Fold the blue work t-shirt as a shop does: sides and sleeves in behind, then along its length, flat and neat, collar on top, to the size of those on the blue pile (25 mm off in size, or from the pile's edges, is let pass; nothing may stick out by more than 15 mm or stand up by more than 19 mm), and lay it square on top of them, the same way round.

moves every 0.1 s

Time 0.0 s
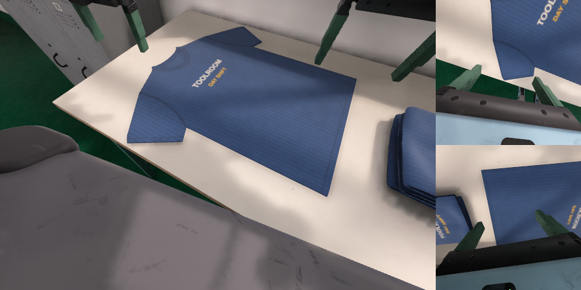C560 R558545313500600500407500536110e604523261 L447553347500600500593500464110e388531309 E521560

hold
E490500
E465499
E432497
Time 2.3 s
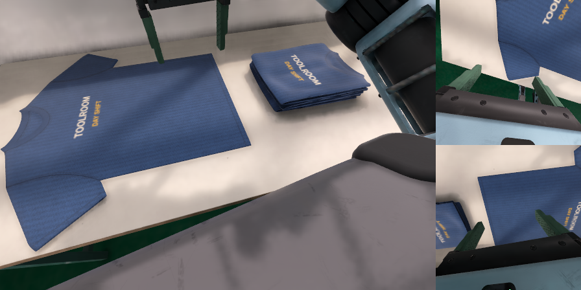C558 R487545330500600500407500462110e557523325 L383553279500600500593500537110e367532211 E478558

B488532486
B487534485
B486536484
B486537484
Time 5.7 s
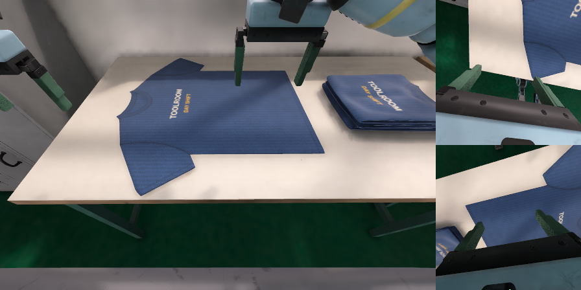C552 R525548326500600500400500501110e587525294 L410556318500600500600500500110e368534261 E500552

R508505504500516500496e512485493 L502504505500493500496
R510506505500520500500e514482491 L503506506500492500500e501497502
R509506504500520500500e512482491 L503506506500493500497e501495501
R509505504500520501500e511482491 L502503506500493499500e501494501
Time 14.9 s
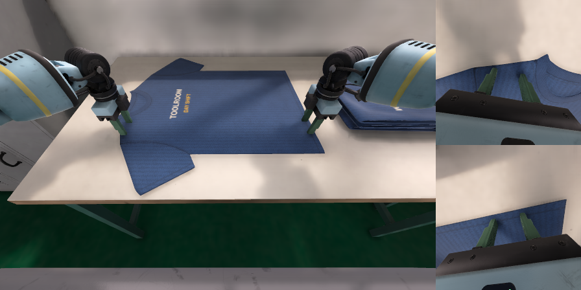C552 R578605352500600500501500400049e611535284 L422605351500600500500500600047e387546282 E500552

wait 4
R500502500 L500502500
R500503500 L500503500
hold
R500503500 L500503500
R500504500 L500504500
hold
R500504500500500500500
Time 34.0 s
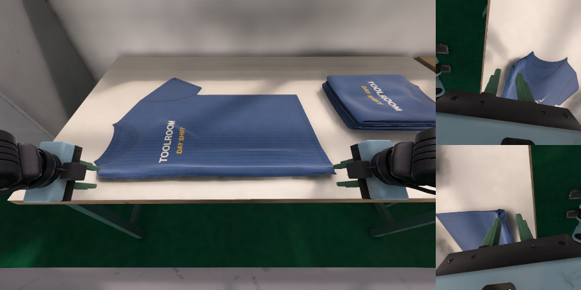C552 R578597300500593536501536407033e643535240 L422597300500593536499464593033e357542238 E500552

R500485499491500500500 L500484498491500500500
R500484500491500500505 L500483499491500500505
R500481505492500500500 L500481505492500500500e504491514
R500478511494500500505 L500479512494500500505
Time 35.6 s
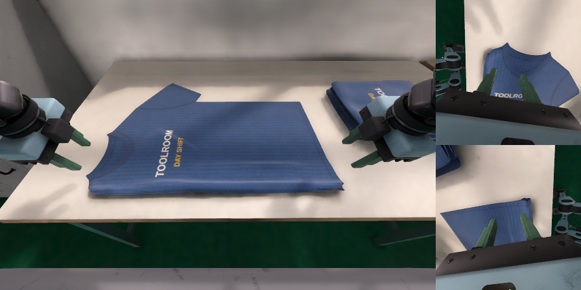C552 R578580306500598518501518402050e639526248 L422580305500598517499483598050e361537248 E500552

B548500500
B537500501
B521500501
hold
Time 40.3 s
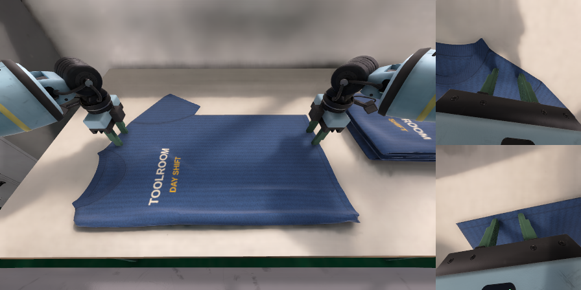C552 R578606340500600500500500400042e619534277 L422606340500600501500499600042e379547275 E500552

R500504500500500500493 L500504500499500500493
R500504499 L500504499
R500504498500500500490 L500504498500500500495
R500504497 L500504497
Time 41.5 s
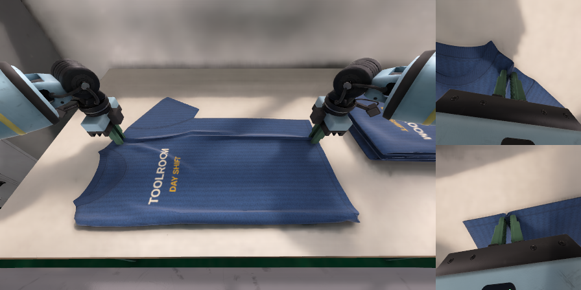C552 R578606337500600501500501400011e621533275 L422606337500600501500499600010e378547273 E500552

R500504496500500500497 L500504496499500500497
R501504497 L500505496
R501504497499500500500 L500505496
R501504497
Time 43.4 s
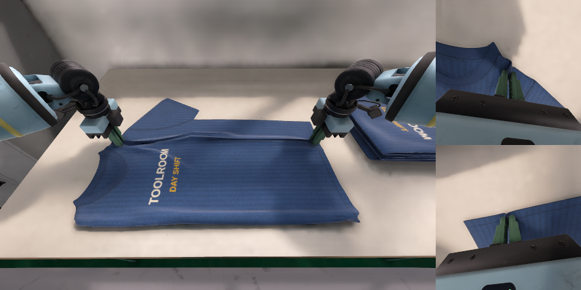C552 R578606335500600500500500400006e622533274 L422606335500600500500500600006e377547272 E500552

R501496496 L499496497
R501491495499500500495 L499491494
R500487494 L500487494
R500486494500500500500 L501486494
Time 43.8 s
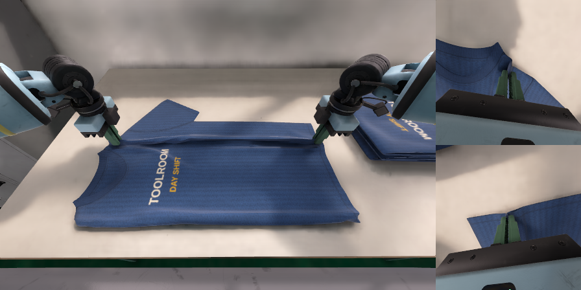C552 R578601333500600499500499400004e623532273 L422602333500600500500500600006e376545271 E500552

R500487494 L500486494
R500487494 L500487494
R500486494 L500487494
R501486493 L499486493
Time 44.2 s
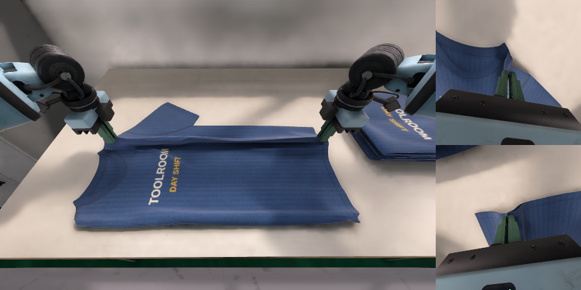C552 R578596330500600499500499400004e625530271 L422596330500600499500500600006e374543269 E500552

R500486489 L500485489
R500484486 L500484485
R500484483 L500484483
R500484483 L500484484
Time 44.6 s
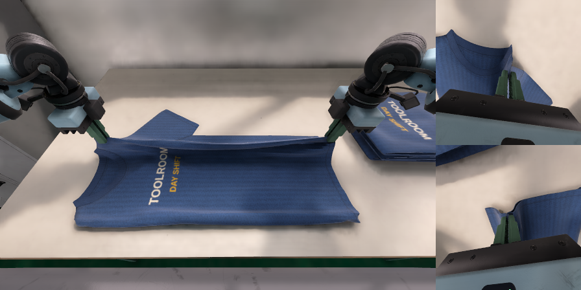C552 R578589324500600500500500400004e628528267 L422589324500600500500500600006e371541266 E500552

R500484483 L500484483
R500484483 L500484483
R501484483 L499484483
R501484483 L500484483
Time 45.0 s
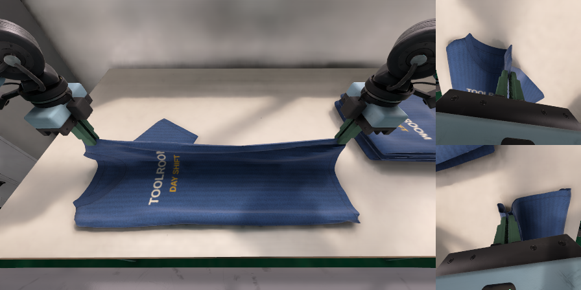C552 R578582317500600500500500400004e632526262 L422582316500600500499500600006e368539262 E500552

R500484484 L500484483
R500484484 L500484483
R500483483e505492489 L499483483500500501500
R500482481 L500482482
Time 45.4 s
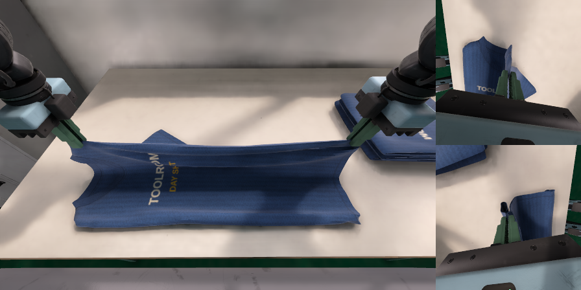C552 R578574309500600500500500400004e634524257 L422574309499600500500500600006e366536258 E500552

R500482481 L500482482
R500482482 L500483481
R500482482e501498495 L500483482e496491491
R500482481e504496490 L500482482
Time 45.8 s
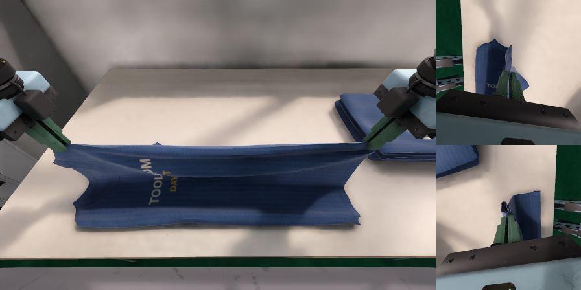C552 R578567301500600500500500400004e636523253 L422567301499600500499500600006e364534255 E500552

R501483481 L500482482
R501482481 L500482481
R500481482 L500481481
R500483483 L500483482
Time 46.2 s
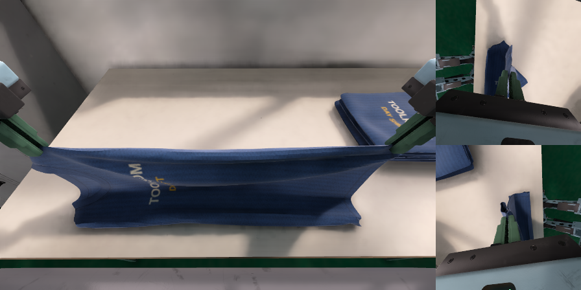C552 R578558293500600500500500400004e638520248 L422558293499600500499500600006e363531252 E500552

R500486485 L500486485
R500488487 L500489487
R500490488 L500490489
R500490489 L500490489
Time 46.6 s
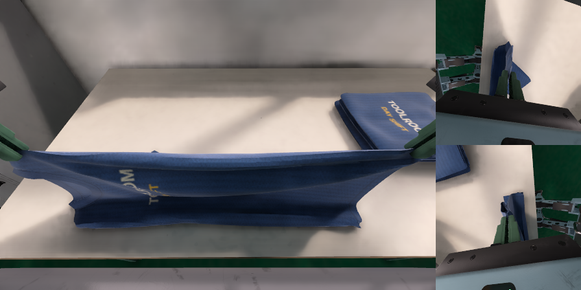C552 R578553287500600500500500400004e639520245 L422553287499600500499500600006e362529250 E500552

R500490489e501502498 L500490488
R500490489 L500490488e498494494
R500491488 L500490489
R500490488 L500490489
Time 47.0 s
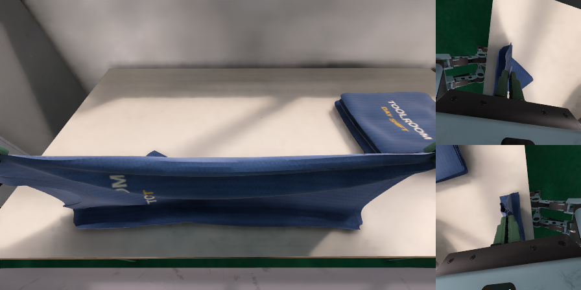C552 R578549282500600500500500400004e639520244 L422549282499600500499500600006e361527247 E500552

R500490488 L500491489
R500491490 L500491489
R500495494 L500494493
hold
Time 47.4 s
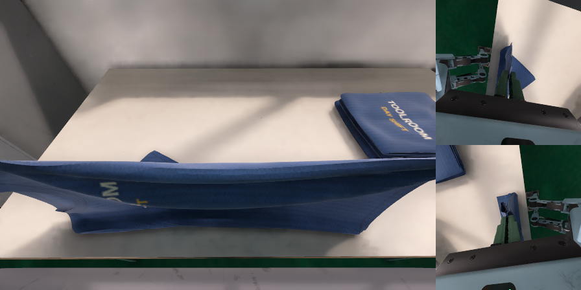C552 R578546279500600499500499400004e640519242 L422546279499600500499500600006e361526246 E500552

R500500500
hold
L500500500500501500500
hold
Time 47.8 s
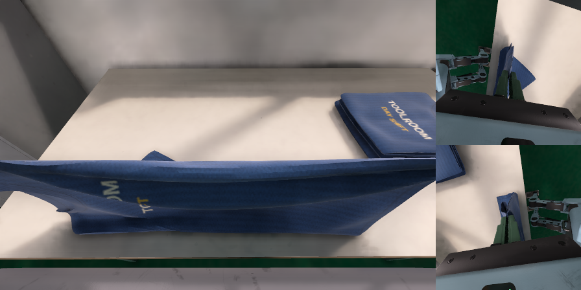C552 R578546279500600499500499400004e640519242 L422546279499600500500500600006e361526246 E500552

hold
hold
hold
hold
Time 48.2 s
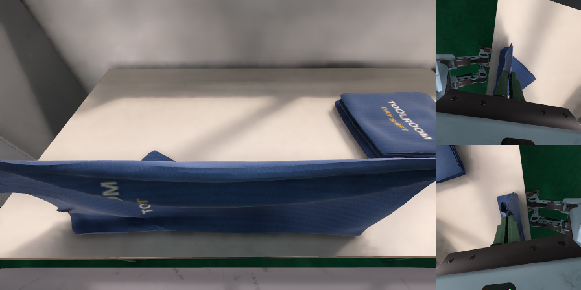C552 R578546279500600499500499400004e640519242 L422546279499600500500500600006e361526246 E500552

hold
hold
hold
hold
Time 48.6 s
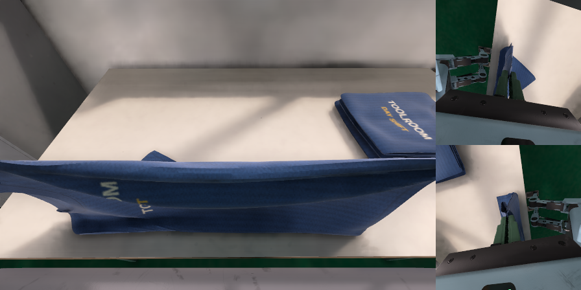C552 R578546279500600499500499400004e640519242 L422546279499600500500500600006e361526246 E500552

hold
hold
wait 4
R500496497 L500497497
R500493494501500500500 L500494495
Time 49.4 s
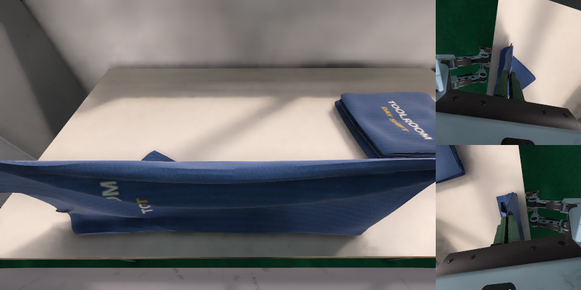C552 R578545278500600500500500400004e640519242 L422545278499600500500500600006e361526246 E500552

R500492492e501502499 L499493493
R500493492e502504500 L500493492
R500494493 L500494493e498495494
R500495494 L500495494e499493494
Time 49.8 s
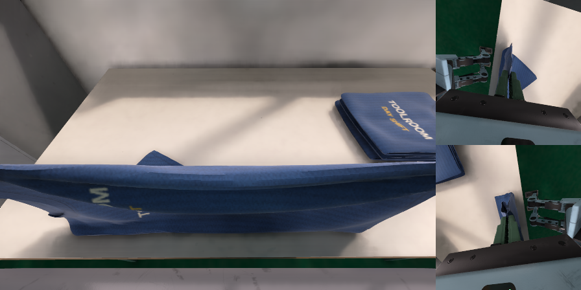C552 R578542275500600500500500400004e640519241 L422542275499600500500500600006e361524245 E500552

R500498497 L500499497
R501503501 L500503501
R501506504 L500506504
R500506504 L500506504
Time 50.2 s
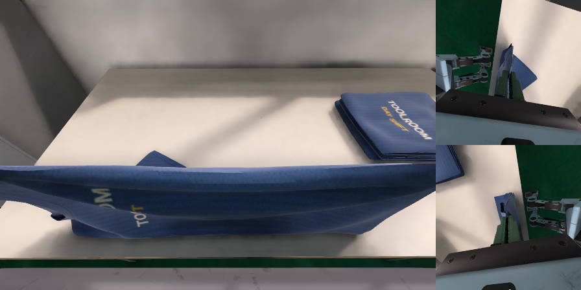C552 R578543275500600500500500400004e640520241 L422544275499600500500500600006e361524244 E500552

R500507505 L500507505
R500509507 L499508507
R500509509 L500509508
R500509509 L500509509
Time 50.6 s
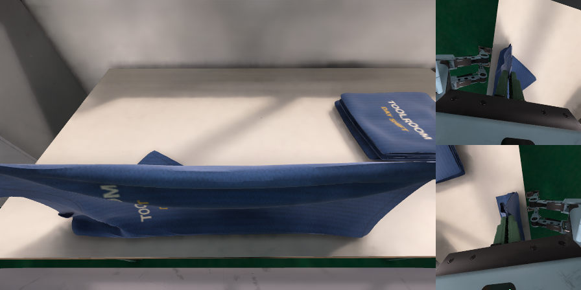C552 R578547279500600500500500400004e640521242 L422547278499600499500501600006e361525245 E500552

R500509511499499500500 L500509512499500500500
R500509515497499500500 L500508515498500499500
R500509517496500500500 L500509516497500499500
R500509517497500500500 L500510516496500500500
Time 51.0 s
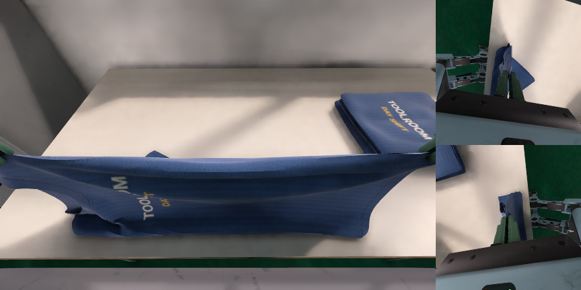C552 R578551285500600495500495400004e639522246 L422551285500600496500504600006e362527248 E500552

R500511515496500500500 L500511515496500500500
R500513515495500500500e496498509 L500513515495500500500
R500515515495500500500e495497509 L500514515495500500500
R500514515496500500500 L500514515495500500500
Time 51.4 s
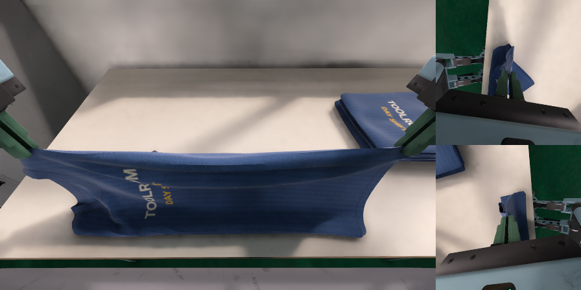C552 R578557291500599488500488401004e637521250 L422557291500599488500512599006e364529253 E500552

R501514514495500500500 L499514515495500500500
R501514515495500500500 L500514515495500500500
R500515515495500500500 L500514515495500500500e506499510
R499514515495500500500 L500514515495501500500e507495510
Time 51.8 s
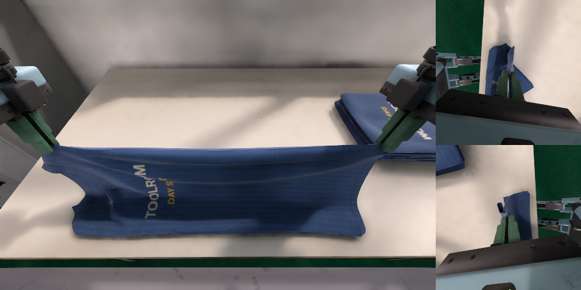C552 R578564298500598480501480402004e634523256 L422564298500598480500520598006e366531258 E500552

R500514515495500500500 L500514515495500500500e507496510
R500515515495500499500 L500515515495500500500
R500514515495500499500 L500514515495500500500e509500513
R500513514495500500500 L500513514495500500500e508498511
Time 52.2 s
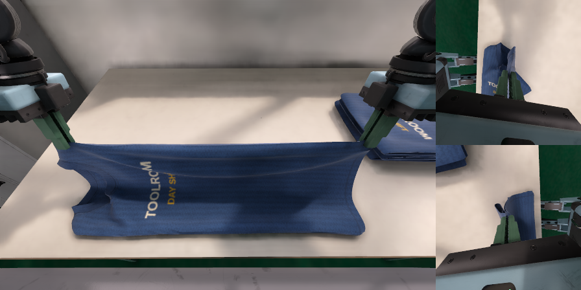C552 R578570304500596473500473404004e631524262 L422570304500596472500528596006e369530262 E500552

R500509508 L500508508e504497505
R500503502499500500500
hold
R500499500
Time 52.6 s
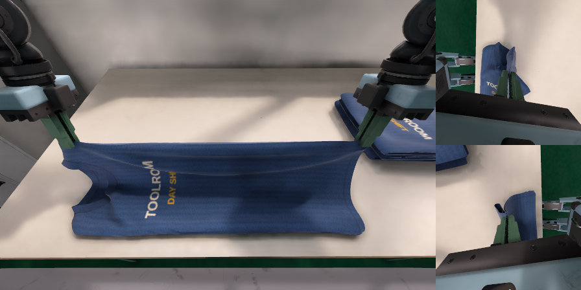C552 R578571306500596471500471404004e629524264 L422571305500596471500529596006e370529264 E500552

L500500501
hold
hold
hold
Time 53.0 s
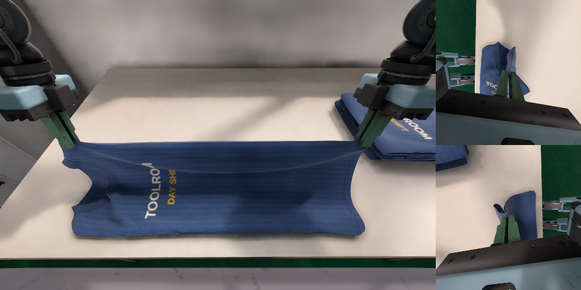C552 R578571306500596471500471404004e629524264 L422571306500596471500529596006e371529264 E500552

hold
hold
hold
hold
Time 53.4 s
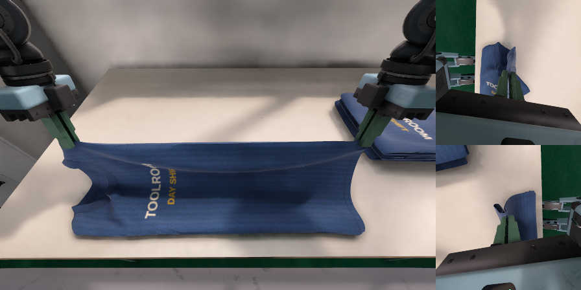C552 R578571306500596471500471404004e629524264 L422571306500596471500529596006e371529264 E500552

hold
hold
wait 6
R500506503499500500500 L499506503499500500500
R500512507498500500500 L499512507498500501500
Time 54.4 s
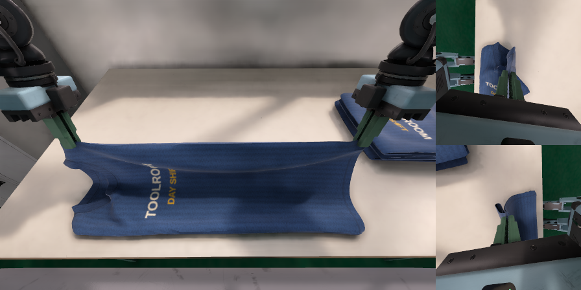C552 R578573307500595470500470405004e629525265 L422573307500595470500530595006e371529265 E500552

R500515509497500500500 L500515509497500501500
R501515509497501500500 L500515509498500500500
R501515509498500500500 L500514509498500500500
R500514509498500500500 L500514509498500500500
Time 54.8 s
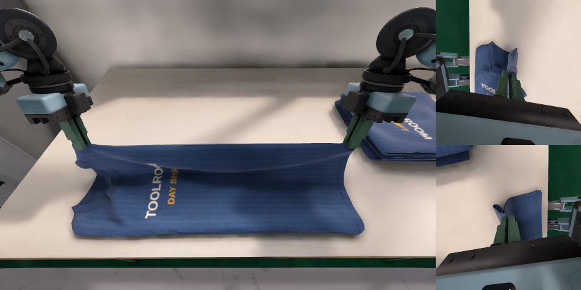C552 R578578310500594467500467406004e627527268 L422578310500594467500533594006e373531268 E500552

R500512510496500500500 L500512510497500500500
R500511511495500500500 L500510511495500500500
R500509512495500500500 L500509512495500500500e511498512
R500509512495500499500 L500509512495500500500e512495512
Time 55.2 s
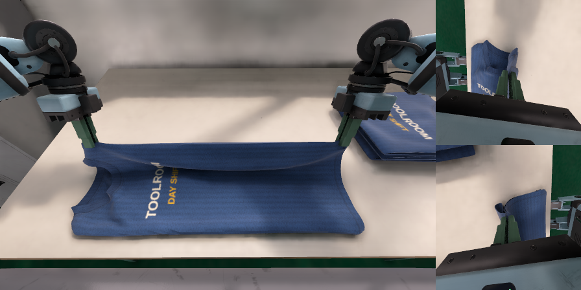C552 R578583315499592460500460408004e623529273 L422583315500592460500540592006e377532272 E500552

R500509512495500499500 L500508512495500500500e512497511
R500509512495500500500 L500509512495500500500e514502514
R500510512495500500500 L500510512495500500500e515500514
R500510511495500500500 L500510512495500500500e515497512
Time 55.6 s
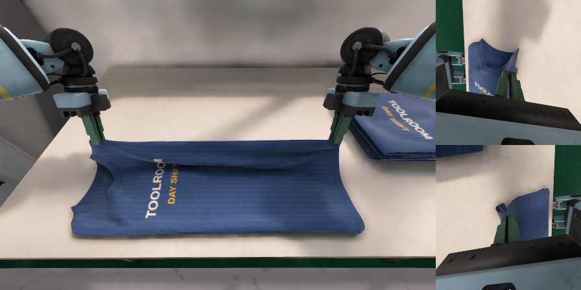C552 R578587321500588453500453412004e617532279 L422587320500588453500547588005e383532278 E500552

R500507512496500500500e485500512 L500508512496500500500e515499512
R500509510496500500500e485500512 L500509511496500500500e515504512
R500508510496500500500e484500511 L500509510496500500500e514503511
R500508510496500500500e483502511 L500508510496500500500e514502510
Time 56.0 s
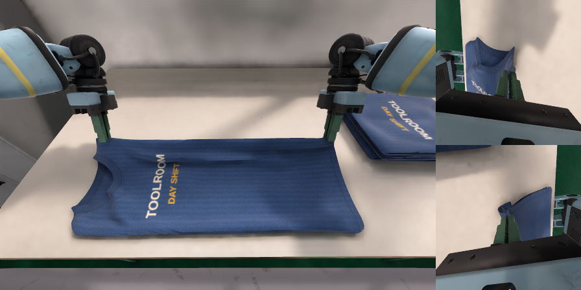C552 R578591325499585447500447415004e610532284 L422591325500585447500553585005e390533283 E500552

R500508510496500500500e483503511 L500507510496500500500e516504511
R500508510496500499500e482503511 L500508510496500500500e518503511
R500508510496500499500e481504510 L500508510497500500500
R500507510496499500500e480505510 L500508510497500500500
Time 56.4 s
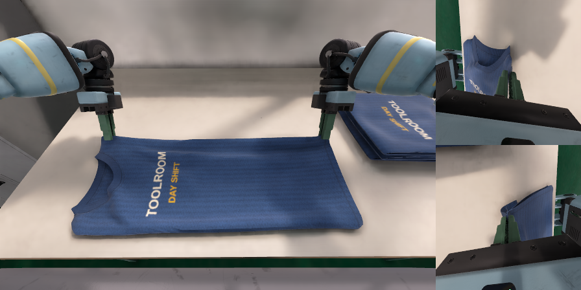C552 R578595330500582442500442418004e602534289 L422595329500582443500557582005e397534288 E500552

R500507510 L500508510497500500500
R500508509498500500500 L500508509
R501507509 L500507509499500501500
R500507508498500500500 L499507509498500501500
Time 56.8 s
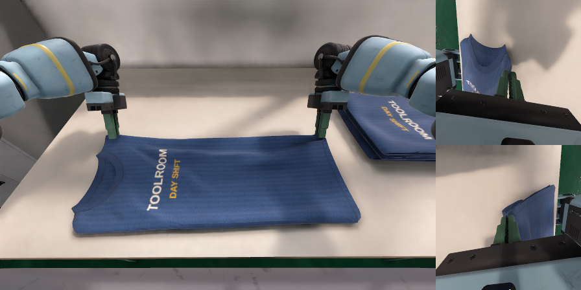C552 R578598334500580440500440420004e595537292 L422598333500580440500560580005e404538292 E500552

R500507509 L500507509
R500507509499500499500 L500507509499501500500
R500505508499500499500 L500505508
R500504507 L500505507499500500500
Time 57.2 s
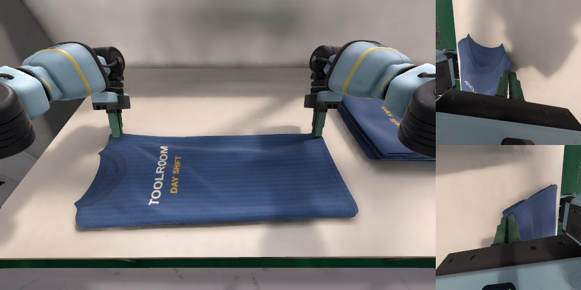C552 R578600337500579438500438421004e586542295 L422600337500579439500561579005e413542295 E500552

R500505506 L500505506
R500503506 L500504506
R500501504 L500501505
hold
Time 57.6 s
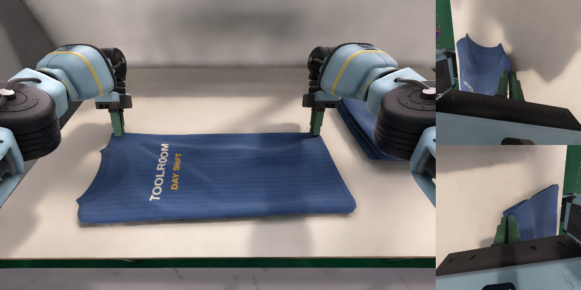C552 R578601339500579438500438421004e579545297 L422601339500579438500562579005e422545297 E500552

L500500500501500500500
hold
hold
hold
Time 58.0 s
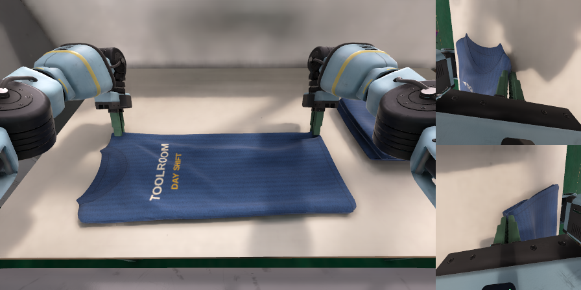C552 R578601339500579438500438421004e578545297 L422601339500579439500561579005e420544297 E500552

R501500500500499501514 L501499500
R500499500501499501508 L501498500500500500507
R500498501e503492499 L500498501
R500498501501500500500e501493500 L500498501501500500505
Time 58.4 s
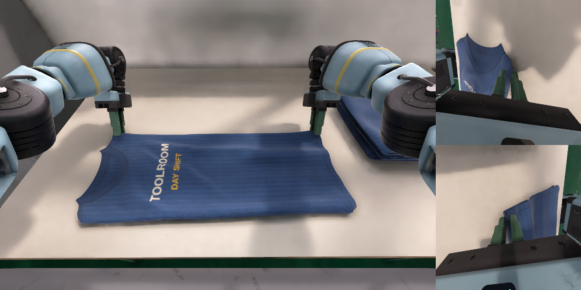C552 R578601339500579439501439421012e580543297 L422600339500579439500561579017e420544297 E500552

R499498502502500500505 L500498502502500500500
R500498502502500500510 L500497502502500499505
R500498502502500500500 L500498502502500499500
R500497503503500500500 L500498503503500500500
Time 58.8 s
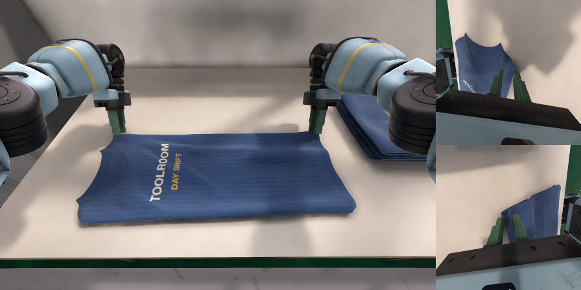C552 R578600340500581442501442419022e581541297 L422600340500581442500558581022e418542296 E500552

R500497505505500500500 L500498505505500501500
R501497507506500500500 L500497507506499500500
R500497508507500500500 L499496508507499500500
R500496508508500500503 L500497508508500500503
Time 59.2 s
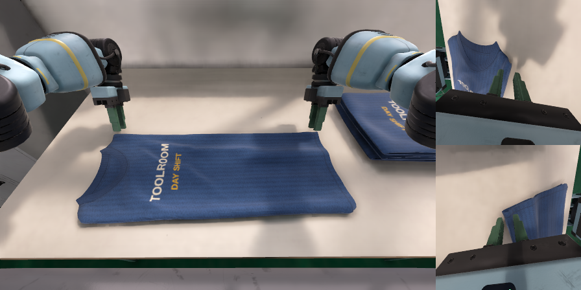C552 R578599343500586448501448414022e585537296 L422599343500586448500552586022e414539295 E500552

R500496508508500500500 L500497508508500500500
R500497508508500500500 L500496508508500500500
R500497508507501500500 L500497508507500500500
R500496508508501500508 L500496508508500500508e490489496
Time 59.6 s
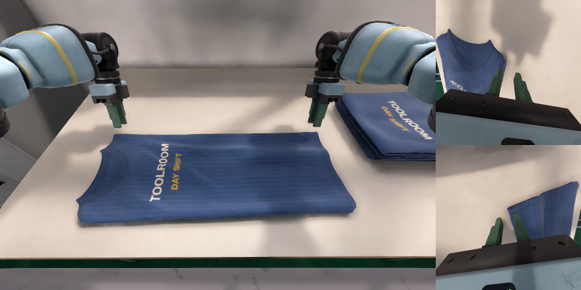C552 R578597346500591459500459409025e590533294 L422597346500591458500542591025e410535294 E500552

R500491506509500500500 L500491505509500500500e484481492
R500485502511499500507 L500484502511500500507
R500481501512500500500 L500482501512500500500
R500481500511500500504 L500482500511500500503
